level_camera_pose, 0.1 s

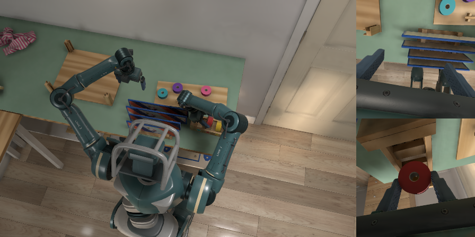R 112 1519 712, 55 82 -17, 28 0 96, 54. L -252 1333 818, 0 100 0, 94 0 -34, 110. Base. Camera 1601, -2 90 43, 100 3 0
R528880428555582483528500596054 L437833455500600500594500466110 B500500500

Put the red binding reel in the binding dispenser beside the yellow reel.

R529883428555582483528500596045
